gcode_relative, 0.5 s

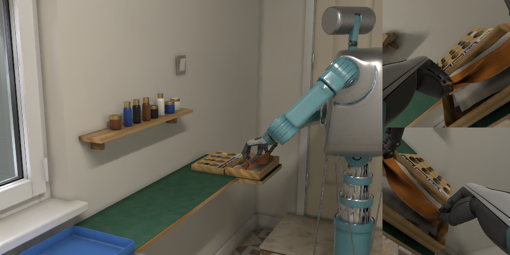R 443 -85 71, 24 0 -97, 97 0 24, 0, tips 16 37 125, 23 48 125, 5 47 125. L 456 107 71, 23 0 -97, -97 0 -23, 1, tips 15 -41 123, 21 -56 125, 4 -57 124. Base. Camera -273 2066 678, 46 -86 -21, -88 -47 -1

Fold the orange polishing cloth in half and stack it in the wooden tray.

T1 G91 G1 X25.6 Y1.5 Z40.0 A0.1 B2.9 C0.0 S0.0
T2 G91 G1 X22.7 Y1.3 Z30.4 A0.0 B2.5 C0.0 S0.0
